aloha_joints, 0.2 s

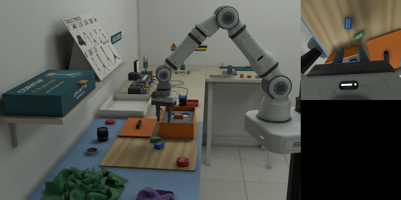R joints 9 33 105 0 43 -65, 579 -81 127, 0 0 -100, 83 -56 0, 44. Torso joints 512. Base. Camera 923 1564 743, -16 -94 -29, -98 17 -2
[0.153, 0.572, 1.829, -0.004, 0.743, -1.127, 0.40, 0.512, 0.000, 0.000, 0.000]

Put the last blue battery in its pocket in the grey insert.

[0.075, 0.636, 1.761, 0.008, 0.753, -0.918, 0.40, 0.512, 0.000, 0.000, 0.000]
